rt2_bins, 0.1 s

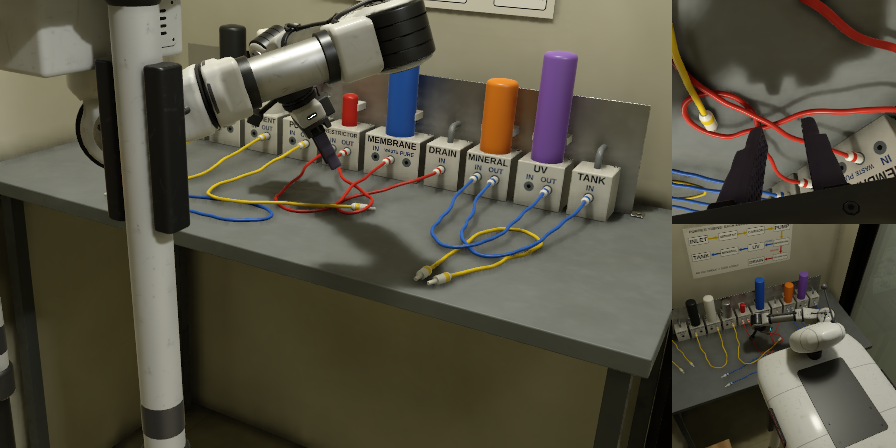R 725 -15 73, 35 -33 -88, 69 72 0, 30. Base. Camera -470 -717 479, 81 46 -36, 51 -86 4

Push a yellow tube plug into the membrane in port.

0 118 115 127 126 126 114 186 128 128 128
